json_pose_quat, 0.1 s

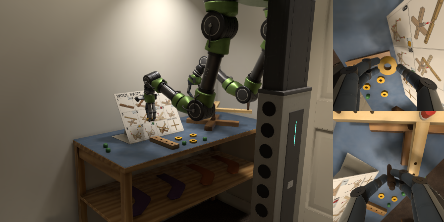R 582 -157 1007, -2 -1 -100, -77 -64 2, 5, tips 0 -10 146, 12 13 147, -12 13 147. L 556 227 940, -1 -3 -100, 94 -34 0, 34, tips 0 25 145, 12 -26 147, -12 -26 147. Base. Camera -794 1263 1351, 74 -64 -21, -65 -76 0
{"right": {"position": [0.582, -0.157, 1.007], "rotation": [0.007, 0.905, -0.425, -0.006], "gripper": 0.005, "thumb": [0.000, -0.010, 0.146], "index": [0.012, 0.013, 0.147], "middle": [-0.012, 0.013, 0.147]}, "left": {"position": [0.556, 0.227, 0.940], "rotation": [0.012, 0.819, 0.573, -0.014], "gripper": 0.034, "thumb": [0.000, 0.025, 0.145], "index": [0.012, -0.026, 0.147], "middle": [-0.012, -0.026, 0.147]}, "base": [0.000, 0.000, 0.000]}

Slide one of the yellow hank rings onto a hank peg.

{"right": {"position": [0.582, -0.156, 1.007], "gripper": 0.000, "thumb": [0.000, -0.002, 0.142], "index": [0.012, 0.006, 0.145], "middle": [-0.012, 0.006, 0.144]}, "left": {"position": [0.556, 0.228, 0.940], "rotation": [0.013, 0.819, 0.574, -0.015], "gripper": 0.020, "thumb": [0.000, 0.016, 0.143], "index": [0.012, -0.017, 0.145], "middle": [-0.012, -0.017, 0.145]}, "base": [-0.001, -0.038, 0.002]}
